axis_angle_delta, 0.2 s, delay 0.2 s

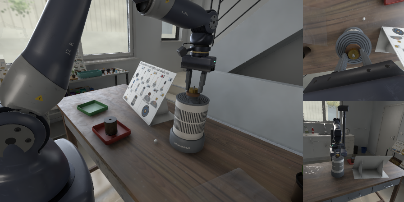R 584 -54 255, -1 0 -100, -17 99 0, 41. Base. Camera 104 -372 438, 59 70 -40, 77 -64 3

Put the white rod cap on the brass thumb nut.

position: -0.1 0.0 1.1; rotation: -0.07 0.12 -0.99 0.4; gripper: 4.8
base: 0.0 0.0 0.0
